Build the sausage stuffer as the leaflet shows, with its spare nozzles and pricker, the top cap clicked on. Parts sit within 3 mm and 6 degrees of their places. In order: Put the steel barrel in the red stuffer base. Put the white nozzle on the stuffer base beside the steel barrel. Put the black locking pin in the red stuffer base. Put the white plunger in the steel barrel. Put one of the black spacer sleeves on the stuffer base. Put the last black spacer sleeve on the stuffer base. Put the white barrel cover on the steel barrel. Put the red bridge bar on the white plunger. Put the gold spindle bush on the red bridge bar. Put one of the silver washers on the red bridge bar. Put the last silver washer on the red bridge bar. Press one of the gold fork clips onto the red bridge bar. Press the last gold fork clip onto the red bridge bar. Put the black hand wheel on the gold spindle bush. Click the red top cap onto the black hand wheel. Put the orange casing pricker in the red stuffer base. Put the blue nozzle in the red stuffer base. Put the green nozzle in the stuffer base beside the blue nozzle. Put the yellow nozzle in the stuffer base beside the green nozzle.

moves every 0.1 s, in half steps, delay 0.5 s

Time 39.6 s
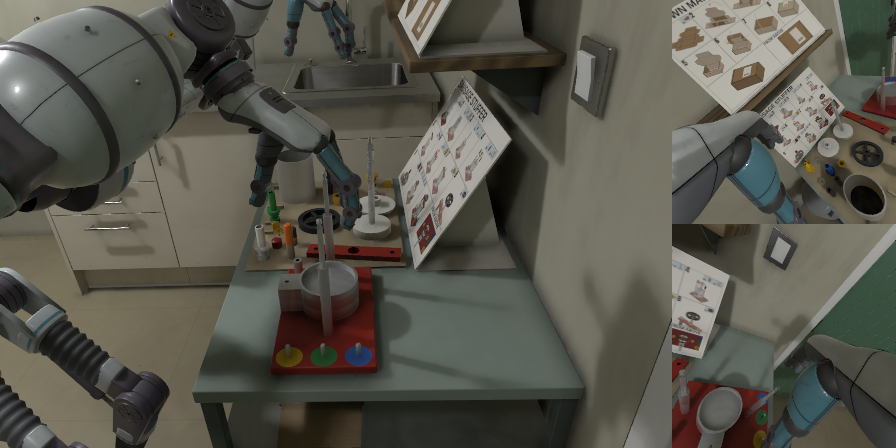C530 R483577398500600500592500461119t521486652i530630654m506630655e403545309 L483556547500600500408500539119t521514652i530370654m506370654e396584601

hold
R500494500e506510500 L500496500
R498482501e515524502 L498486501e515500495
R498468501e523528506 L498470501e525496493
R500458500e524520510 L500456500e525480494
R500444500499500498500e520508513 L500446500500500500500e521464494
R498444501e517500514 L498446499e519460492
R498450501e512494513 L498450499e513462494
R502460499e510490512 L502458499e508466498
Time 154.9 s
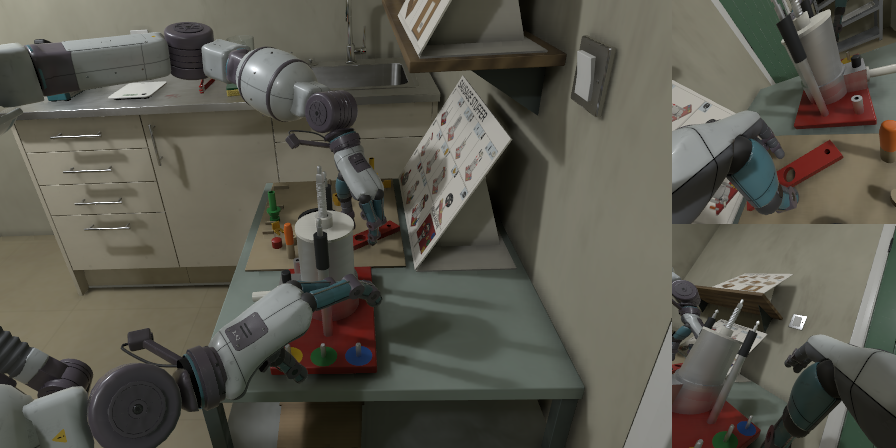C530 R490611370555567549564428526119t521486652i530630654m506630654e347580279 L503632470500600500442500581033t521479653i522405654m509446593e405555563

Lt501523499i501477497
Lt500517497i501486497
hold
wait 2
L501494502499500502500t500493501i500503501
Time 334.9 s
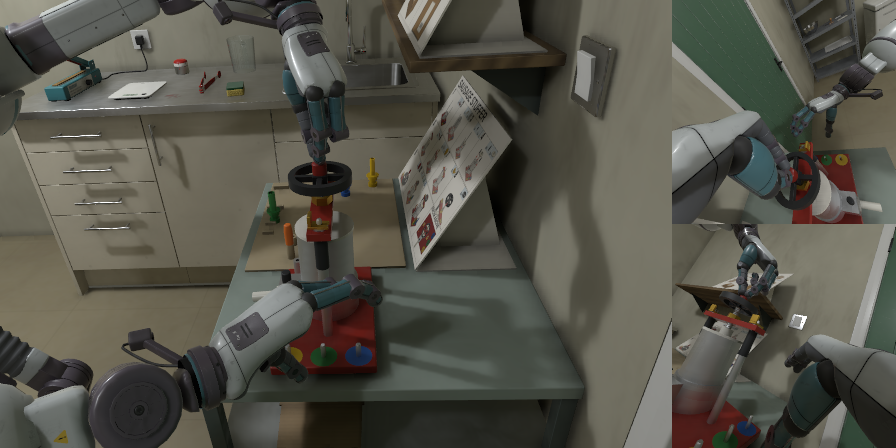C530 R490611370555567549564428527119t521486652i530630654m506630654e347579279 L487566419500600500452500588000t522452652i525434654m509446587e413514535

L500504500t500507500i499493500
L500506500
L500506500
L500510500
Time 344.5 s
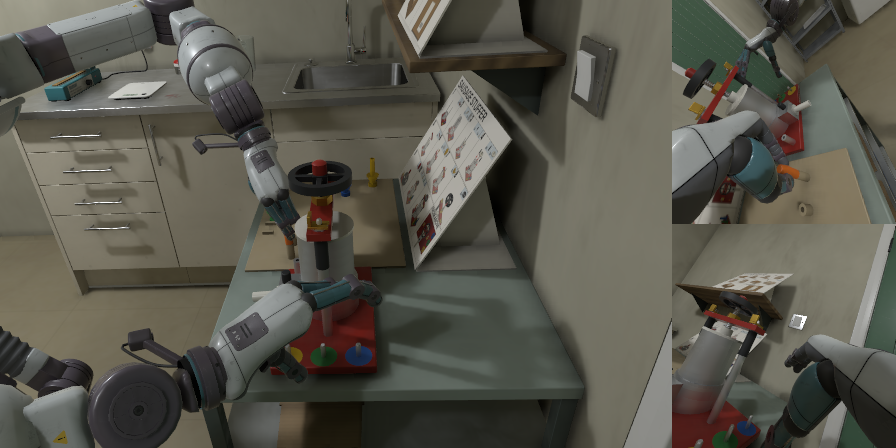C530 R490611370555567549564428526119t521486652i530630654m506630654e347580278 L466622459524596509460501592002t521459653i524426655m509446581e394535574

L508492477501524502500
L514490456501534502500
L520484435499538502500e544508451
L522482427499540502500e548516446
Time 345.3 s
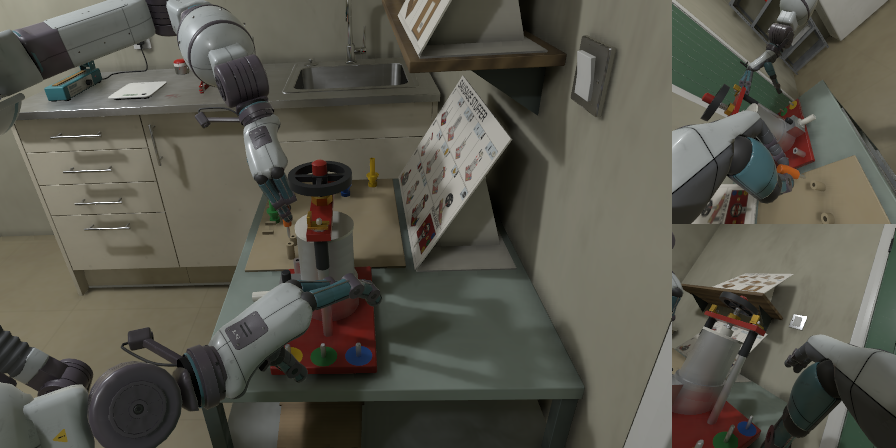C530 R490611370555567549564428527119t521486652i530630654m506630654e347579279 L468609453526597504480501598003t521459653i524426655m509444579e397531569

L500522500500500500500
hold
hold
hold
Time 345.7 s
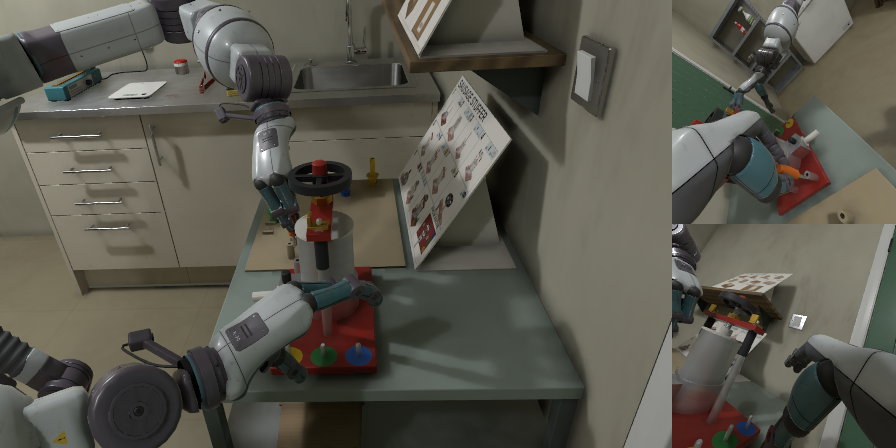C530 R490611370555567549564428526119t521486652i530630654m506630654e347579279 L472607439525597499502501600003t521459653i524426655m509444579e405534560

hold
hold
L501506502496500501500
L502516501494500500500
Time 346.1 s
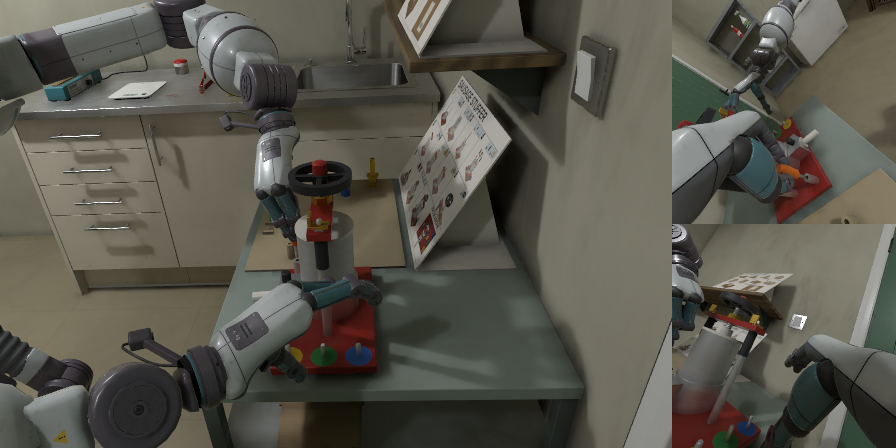C530 R490611370555567549564428527119t521486652i530630654m506630654e347579279 L472610439525597499502501600003t521459653i524426655m509444579e406536560

L502530501
L502536499e505518496
L499536498e505510494
L498530499
L499512498
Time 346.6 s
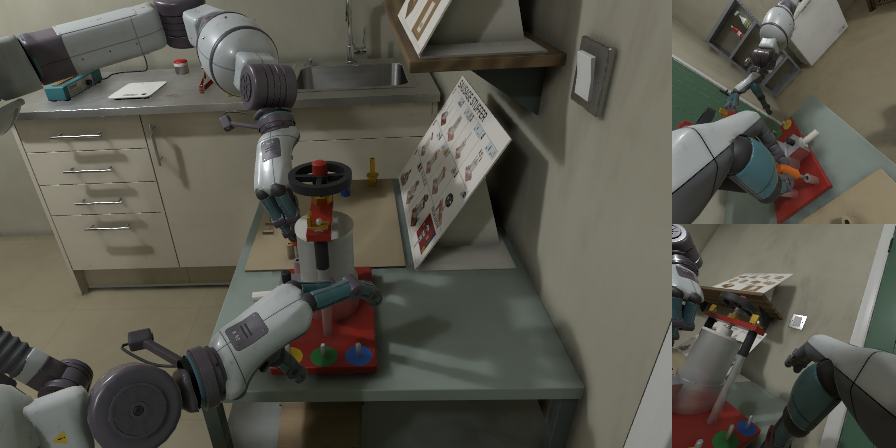C530 R490611370555567549564428526119t521486652i530630654m506630654e347579279 L472611439525597497502502600003t521459653i524426655m509444579e405538561

hold
hold
hold
R496488474496498493500 Lt503489497i502511496
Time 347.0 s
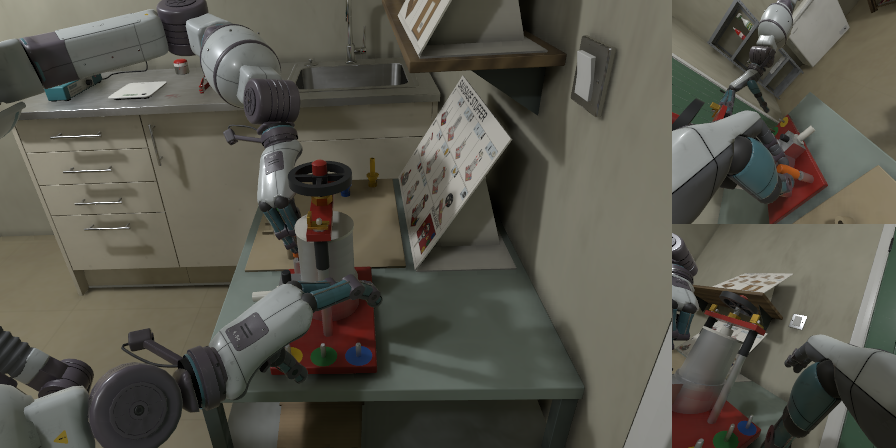C530 R490611370555567549564428526119t521486652i530630654m506630654e347579279 L472618439525597496502503600003t521459653i524426655m509444579e406540560

R493476448489496484500 L500502500t501496499i500504499
R491464421484494475500 Lt500501500i500499500
R487464416483494472500 L500500500
R491468421486494475500 Lt500501500i500499500
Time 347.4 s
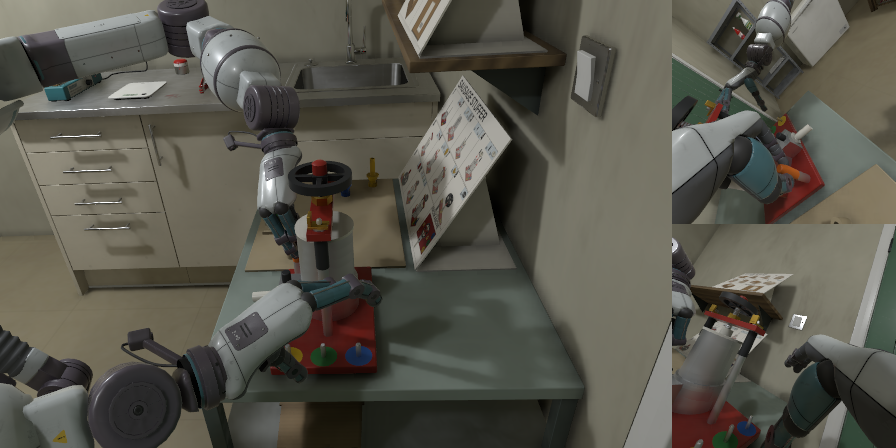C530 R490611370555567549564428527119t521486652i530630654m506630654e347579279 L472619439525597496502504600003t521459652i524426655m509444579e406541560

R494476439490496482500 L500494500
R498486467495496489500 L496476501t500503500i499497500
L493456504t500507500i499492500m500502503
R501500502500500500500 L497450518500492500500t500511500i498489500m500500505e484468517
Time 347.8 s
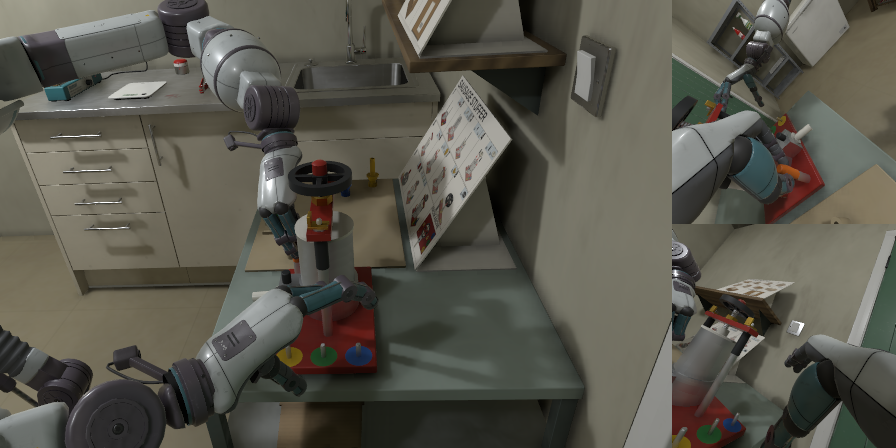C530 R489605358562564546554423534119t521486652i530630654m506630654e341572275 L472619439525597496502504600005t521460653i524425655m509444579e406541560

R499500502 L502456533500482500500t500512501i498488500m500501510e474464525
L508460556500472500500i499492500e467460535
L516458573500466500500t500504500m500499505e458458542
L520466588500462500500m500500503e452462548
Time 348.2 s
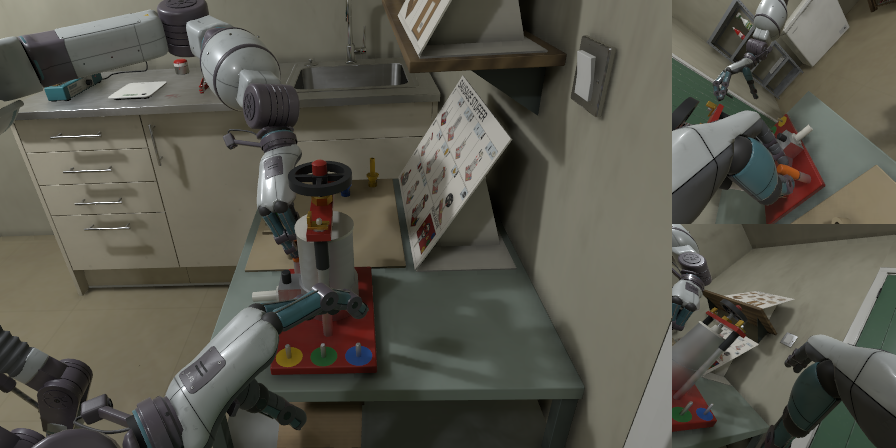C530 R488601348568559544543419541119t521486652i530630654m506630654e338569273 L472616439525597496502504600008t521462653i524423655m509444579e405539561

L522482596501460502500m500500503e450470548
L529488602500460500500
L530502606502460501500m500500502
L531506610502460499500m500500502e456496540
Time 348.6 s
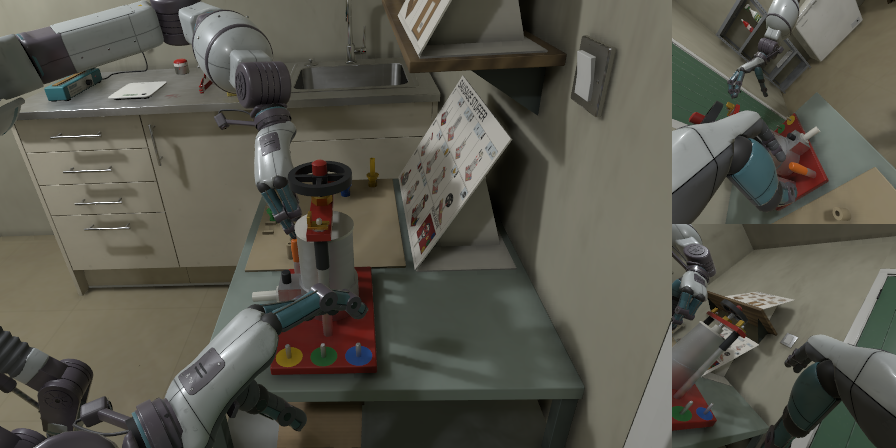C530 R488601348568559544543420540119t521486652i530630654m506630654e337569273 L473607447526597500488504599026t521474654i522410655m509446588e399531568

L533510609502460499500e460498535
L532512607504460499500e464500532
L532512605504460501500e469506528
L534512605502460501500e473504523
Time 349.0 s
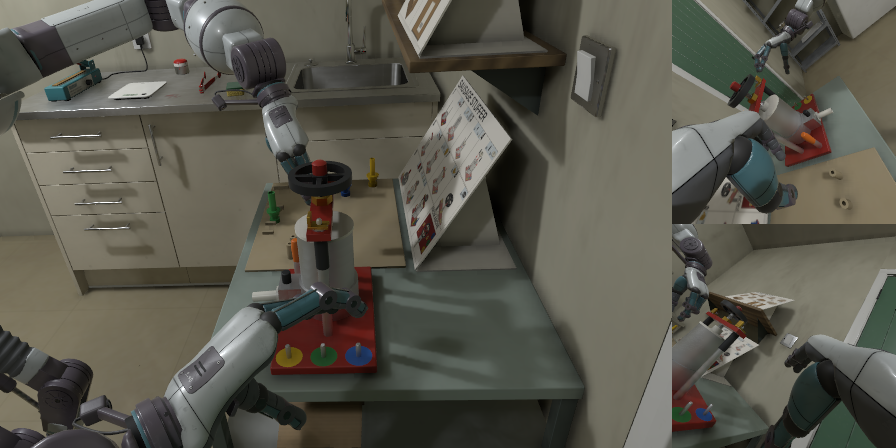C530 R488601348568559544544420540119t521486652i530630654m506630654e337570273 L477603467524597506461504592027t521474653i522409655m509445591e389528578

L534514607502460501500
L536514606504460501500
L534514605504462499500e485510513
L531514591502466499500e488506510
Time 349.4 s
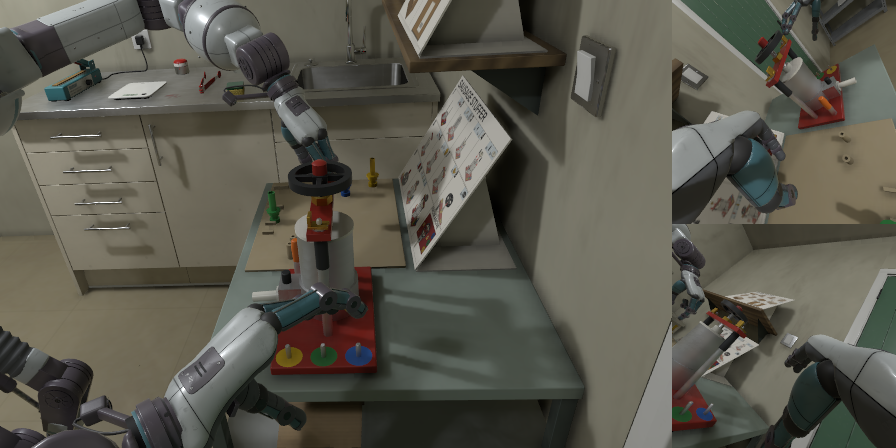C530 R488601348568559544544420540119t521486652i530630654m506630654e337570273 L483606490521597514437502577027t521474653i522409655m509446593e381528585

L524514572502472499500e493506506
L516520545502484499500
L508526520502494499500
L504522505
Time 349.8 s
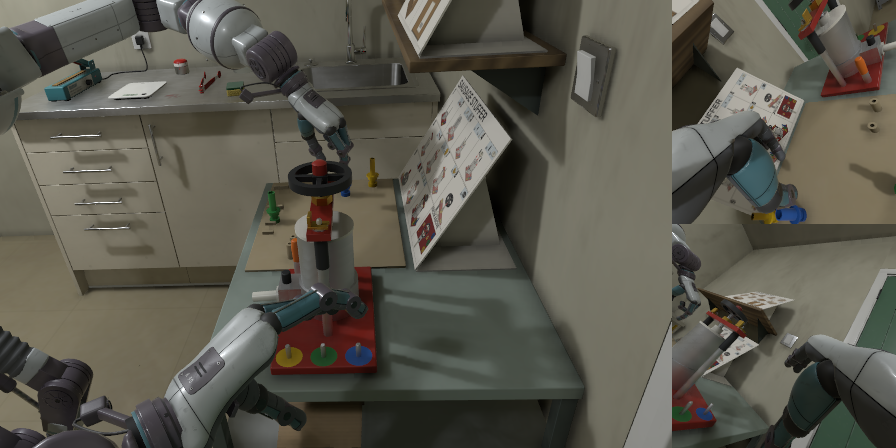C530 R488601348568559544544420540119t521486652i530630654m506630654e337570273 L490608512514597520418501557027t521474653i522409655m509446593e376530589

hold
hold
hold
hold
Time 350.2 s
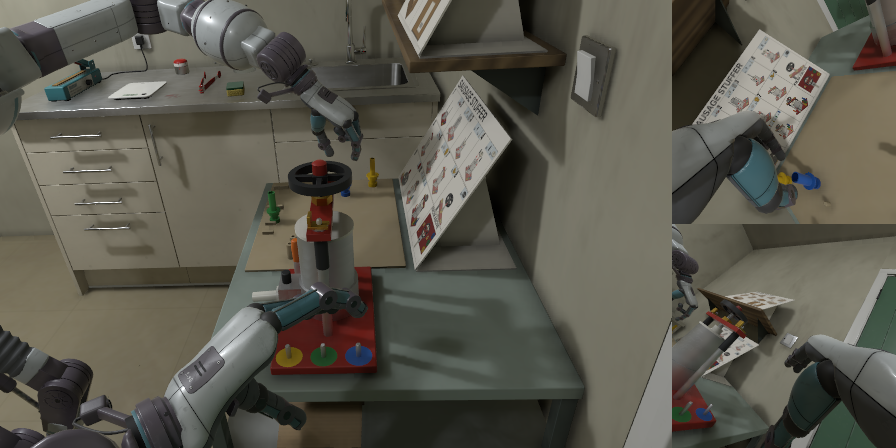C530 R488601348568559544544420540119t521486652i530630654m506630654e337570273 L494612525511597522409501542027t521474653i522409655m509446593e375532590

L500524500502498499500t500499500i500503500
L500546500t500495500i500506500
L501550502t500492500i501509500
L503532503t500490500i501511500e507506496
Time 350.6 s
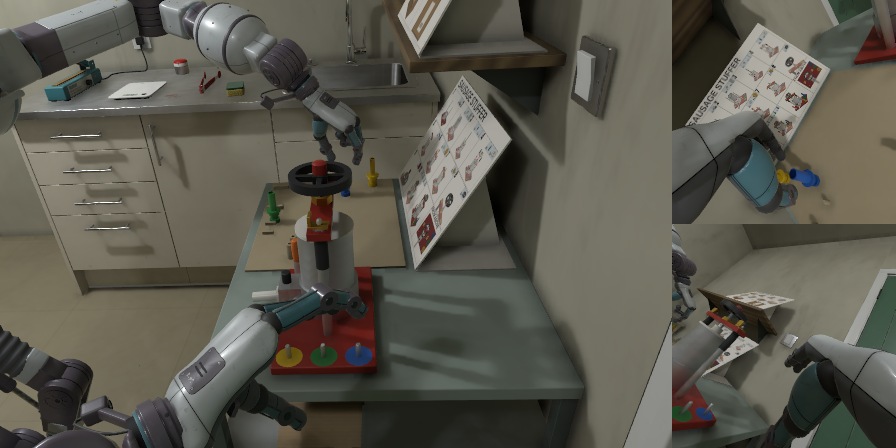C530 R488601348568559544544420540119t521486652i530630654m506630654e337570273 L494614525511597523409500542027t521474653i522409655m509446593e376532590

L501514502t500490500i501511500
Lt500490500i501511500
L498500501t500491500i501506500
Lt500501500i500503499
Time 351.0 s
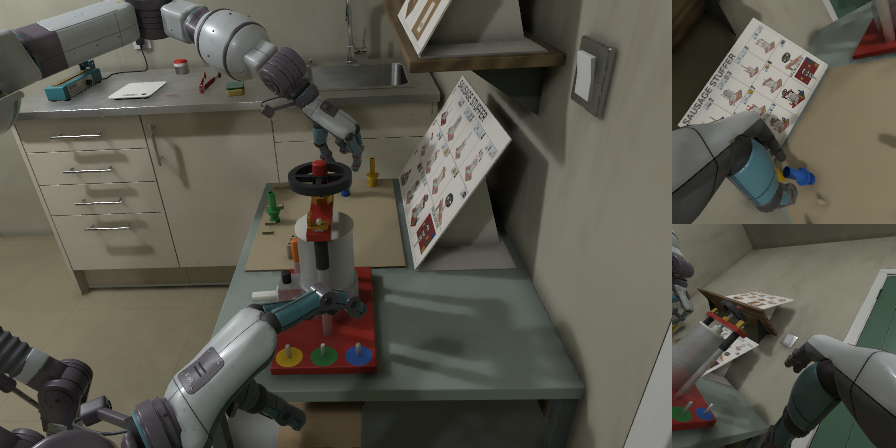C530 R488601348568559544544420540119t521486652i530630654m506630654e337570273 L494621525511596524409500541020t521470653i522414655m509446593e377535589

Lt501496498i501508497m500500498
Lt502490496i503514495m500501496
Lt502485495i502515495
Lm500500496
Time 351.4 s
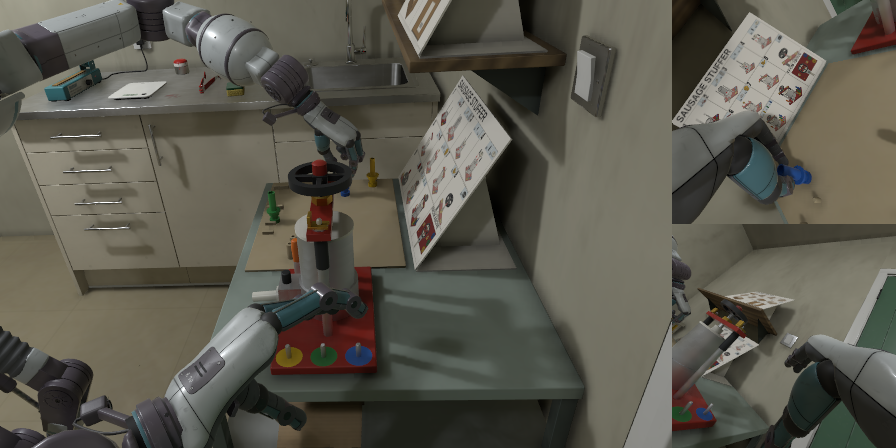C530 R488601348568559544544420540119t521486652i530630654m506630654e337570273 L494622526511596524409500541005t521460653i524425656m509445593e377535589

Lt502485496i502515495m500500496
Lt502486496m500500496
Lm500500496
hold
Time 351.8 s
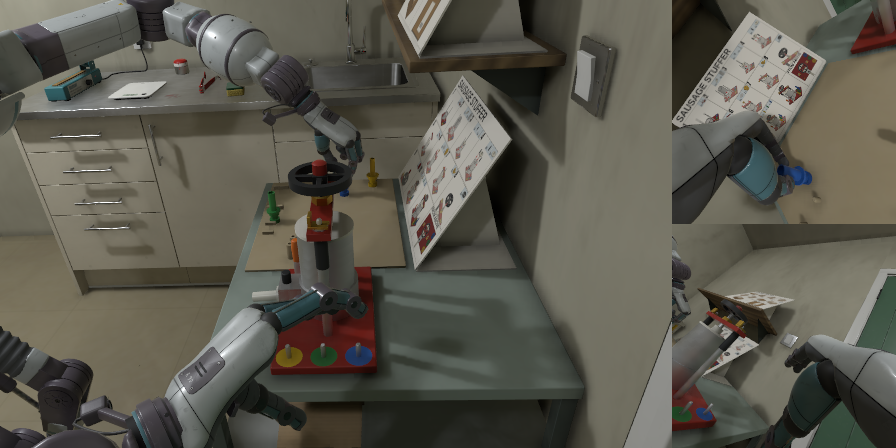C530 R488601348568559544544420540119t521486652i530630654m506630654e337570273 L495623526511596524409500541003t521460652i524427654m509446590e377535589

L499496498m500500496
L501484496
L501468489m500500496
L502452466
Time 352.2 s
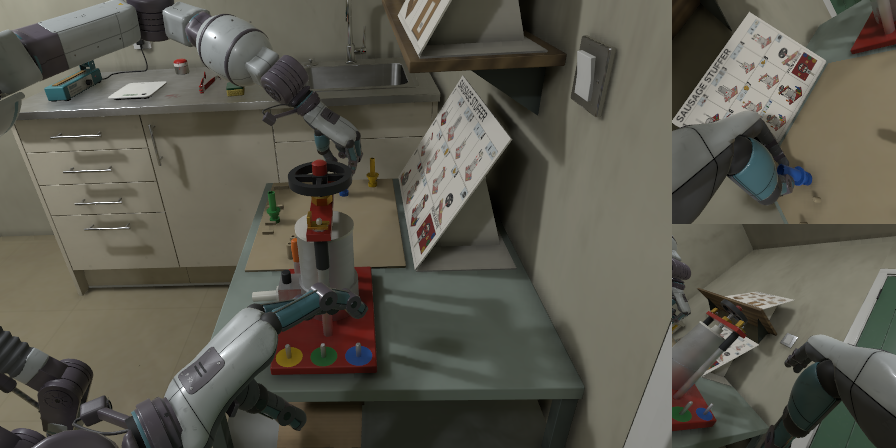C530 R488601348568559544544420540119t521486652i530630654m506630654e337570273 L494623526511596524409500541003t521460652i524427654m509446585e377535589

L503442439500498500500
L504434417502498499500m500498499e533460465
L505430407502498499500e539456457
L505426405e540454453
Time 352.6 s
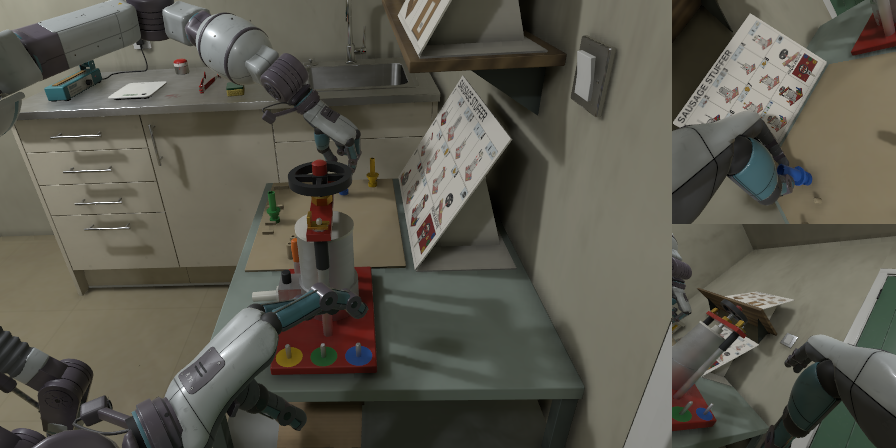C530 R488601348568559544544420540119t521486652i530630654m506630654e337570273 L495620525511596524409500541003t521460652i524427654m509446581e377534589

L503428405500498500500e539458451
L505426407e540456446
L505426407500498500500e538456445
L505424407499496498500e537454441
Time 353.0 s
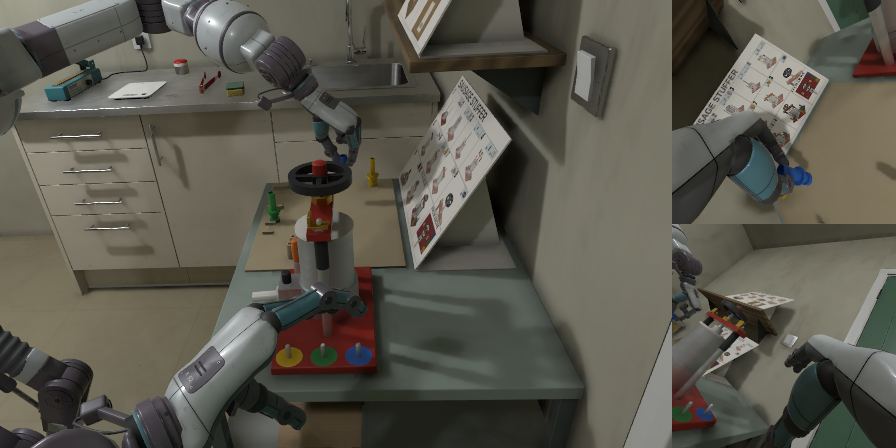C530 R488601348568559544544420540119t521486652i530630654m506630654e337570273 L495607510511596524409501540004t521460652i524427654m509444579e383527583

L505426407e535454437
L505422407e533454436
L506424408502498499500e532456432
L506426408e529458431
